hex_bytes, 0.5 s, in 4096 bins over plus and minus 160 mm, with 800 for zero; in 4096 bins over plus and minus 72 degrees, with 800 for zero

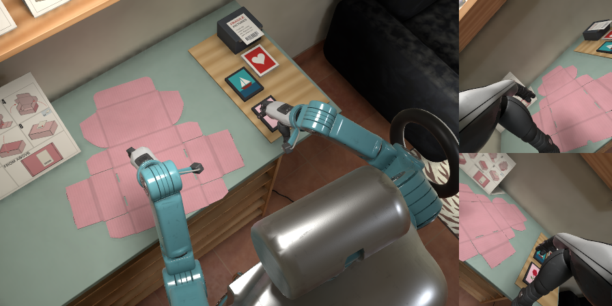R 151 1127 603, 0 100 0, -60 0 80, 96, tips 15 -12 123, 21 106 124, 4 106 125. L -163 1064 442, 0 100 0, 60 0 -80, 96, tips 15 12 123, 21 -106 124, 4 -106 125. Base. Camera 2191, 2 90 43, 100 -3 0

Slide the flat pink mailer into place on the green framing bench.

80080080080080080000080080080080080080080080080080080080080080080040C8008008007B08007FF814B1D57D800800800
